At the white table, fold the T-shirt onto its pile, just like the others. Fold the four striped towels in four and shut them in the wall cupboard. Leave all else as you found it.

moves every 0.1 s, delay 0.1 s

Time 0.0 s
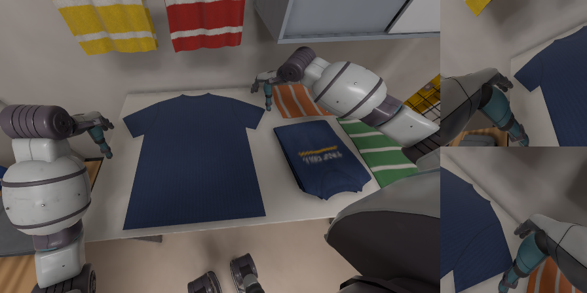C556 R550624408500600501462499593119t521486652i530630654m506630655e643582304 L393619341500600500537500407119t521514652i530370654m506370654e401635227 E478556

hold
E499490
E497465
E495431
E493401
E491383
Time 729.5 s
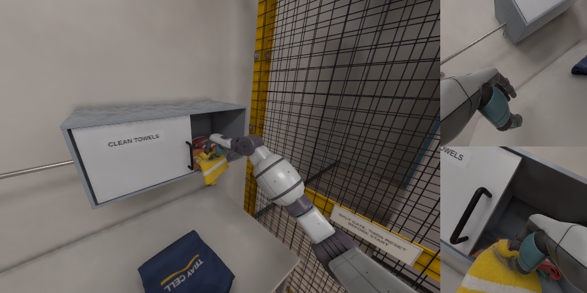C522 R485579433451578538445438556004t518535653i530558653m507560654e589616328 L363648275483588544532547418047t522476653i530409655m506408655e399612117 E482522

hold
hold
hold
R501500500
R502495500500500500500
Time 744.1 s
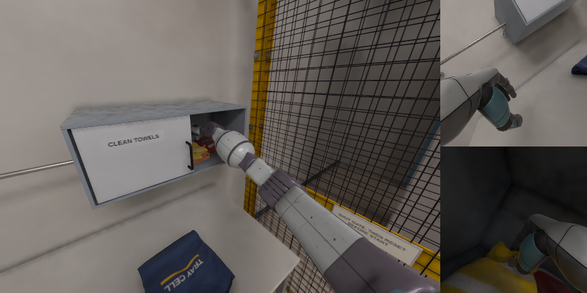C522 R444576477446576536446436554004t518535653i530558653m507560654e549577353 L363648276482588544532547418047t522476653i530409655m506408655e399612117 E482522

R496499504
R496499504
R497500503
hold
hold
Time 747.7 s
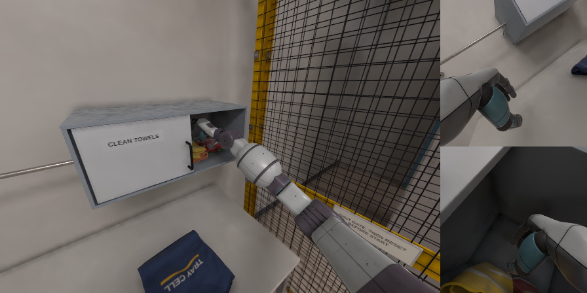C522 R467560454437553556463415538042t521527653i530589655m506590654e584604338 L363648275483588544532547418047t522476653i530409655m506408655e399612117 E482522

R530500462500501500500
R531500463
R531501464500501499500
R531500464500501499500
R531502464500502499500
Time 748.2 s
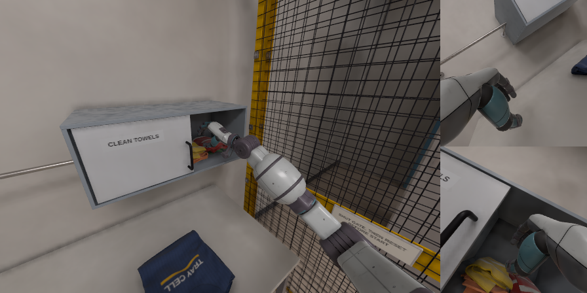C522 R483560434439553559464415538042t521527653i530589655m506590654e600613325 L363648275483588544532547418047t522476653i530409655m506408655e399612117 E482522

R532503465500502499500
R532503465500502499500
R531503466500502499500
R529504469500502499500
R522503477
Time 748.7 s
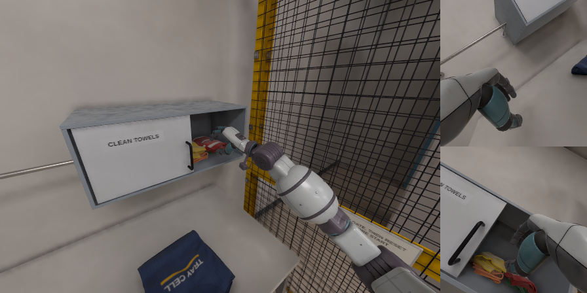C522 R500561415442553562464415539042t521527653i530589655m506590654e616618310 L363648275483588544532547418047t522476653i530409655m506408655e399612117 E482522

R514502486
R506502494
hold
R500501501
hold
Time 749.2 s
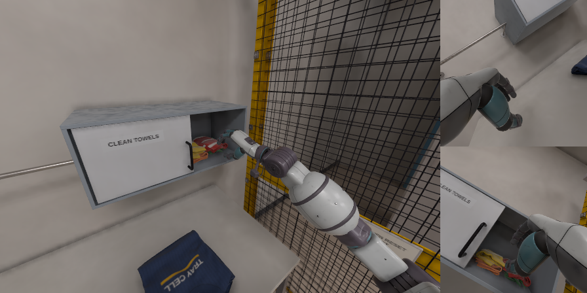C522 R505562409442553562464415539042t521527653i530589655m506590654e621618306 L363648275483588544532547418047t522476653i530409655m506408655e399612117 E482522

hold
hold
R499500498499501502500t500499500i500502500m500501500
R497501497498502504500
R493503494496503508500
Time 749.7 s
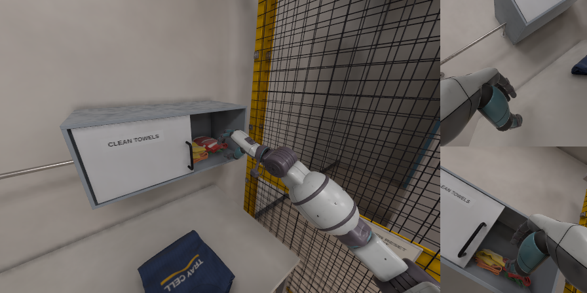C522 R505562409442553562466415540043t521526653i530590655m506590654e618621305 L363648275482588544532547418047t522476653i530409655m506408655e399612117 E482522

R491503492495503511500t500499500
R490504491494504513500
R490503491493504513500
R490504491493504513500
R490504491493505514500
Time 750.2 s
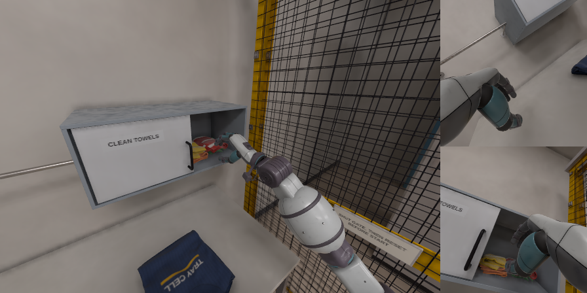C522 R500564404435546560487415551045t521525653i530591655m506591654e598640299 L363648275483588544532547418047t522476653i530409655m506408655e399612117 E482522

R490505492493505514500
R490504492493505513500
R491504493493504513500
R491503493493504514500
R491504493493505513500e453518480
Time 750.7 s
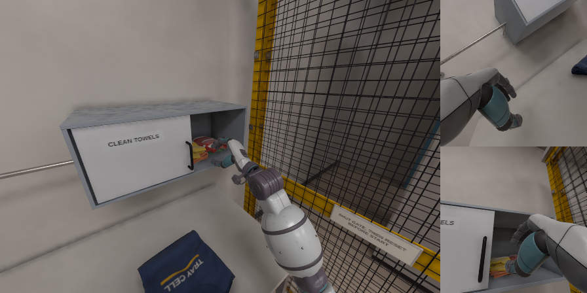C522 R495565400429537560513423562045t521525653i530591655m506591654e571655289 L363648275482588544532547418047t522476653i530409655m506408655e399612117 E482522

R490504493493505513500e463513482
R491503493493504513500e469510484
R492504493493504514500e470509484
R492504494493505514500e471508484
R491504494493505513500e472506485
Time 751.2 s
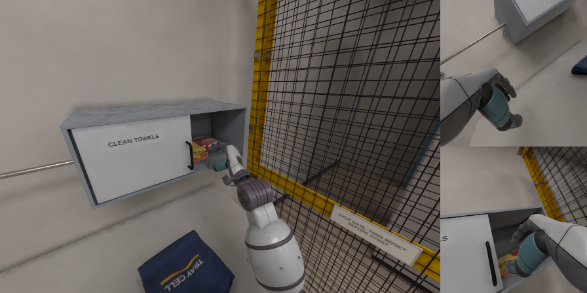C522 R491567397425526561536438570045t521525653i530591655m506591654e554660279 L363648275483588544532547418047t522476653i530409655m506408655e399612117 E482522

R491502494493504513500e472504485
R491504495493504513500e472504485
R491504496493504513500e472503486
R491505496493504513500e473502486
R491503496493504514500e474500488
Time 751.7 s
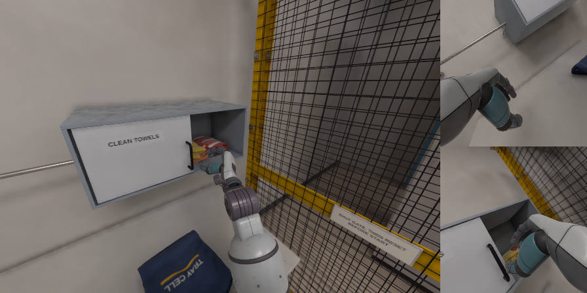C522 R486569394425515564554460574045t521525653i530591655m506591654e539662272 L363648275482588544532547418047t522476653i530409655m506408655e399612117 E482522

R491504497493504513500e474500489
R490503498493505513500e475499491
R490502499493505513500e477497493
R490501500493504513500e478496495
R491503501493504513500e479496496
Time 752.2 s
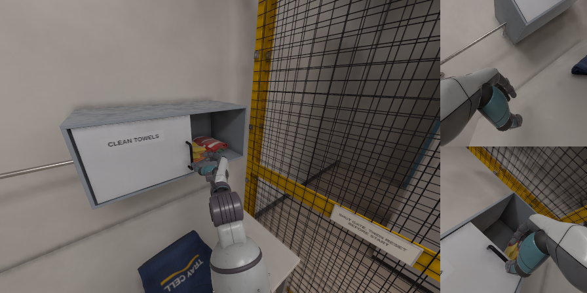C522 R481570393427505569567485572045t521525653i530591655m506591654e527661267 L363648275482588544532547418047t522476653i530409655m506408655e399612117 E482522

R490502504494503510500e483496500
R488500507496502507500e488495506
R484500514e503495519
R481502519e516495529
R485500517e517495527
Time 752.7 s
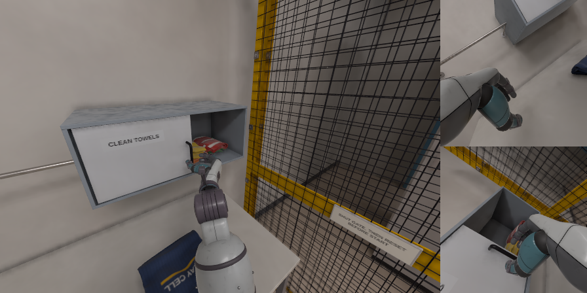C522 R474571398430500571571500570045t521525653i530591655m506591654e525659274 L363648275483588544532547418047t522476653i530409655m506408655e400612117 E482522

R491500511e511496518
R496501505e506498509
Re503500504
hold
hold
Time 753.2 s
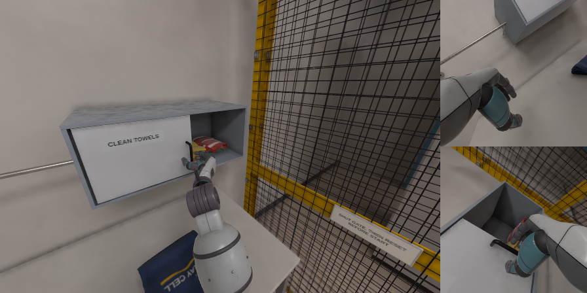C522 R471571402430500571571500570045t521525653i530591655m506591654e528658279 L363648275483588544532547418047t522476653i530409655m506408655e399612117 E482522

R500499500t500502500i500498500m500499500
Rt500505500i500495500m500495500
Ri500495500
Rt500504500i500495500m500495500
Rt500503500i500495500m500495500
Rt500503500i500495500m500495500
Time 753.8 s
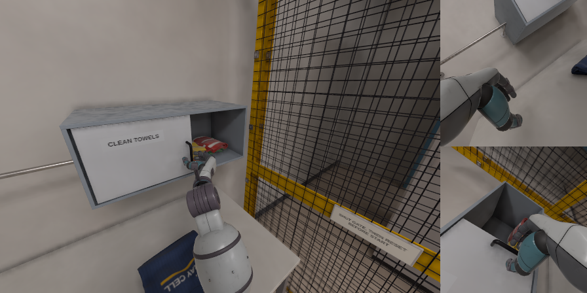C522 R471570402430500571571500570033t522531653i530584655m506584654e528658279 L363648275483588544532547418047t522476653i530409655m506408655e399612117 E482522

Rt500504500i500495500m500495500
Rt500504500i500495500m500495500
Rt500504500i500495500m500495500
Rt500504500i500495500m500495500
Rt500504500i500495500m500495500
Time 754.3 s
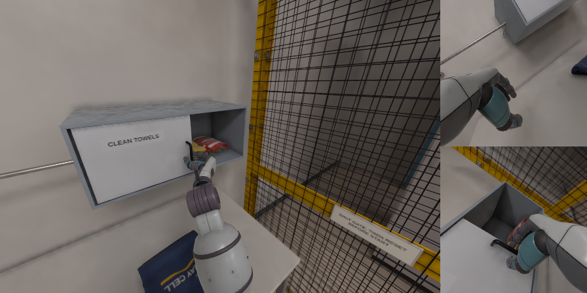C522 R471570402430500571571500570020t522536653i530577655m506577654e528658278 L363648275483588544532547418047t522476653i530409655m506408655e399612117 E482522

Rt500504500i500494500m500495500
Rt500504500i500494500m500495500
Rt499504500i500494500m500495500
Rt499504500i500500499m500501500
Rt500505500i500501499
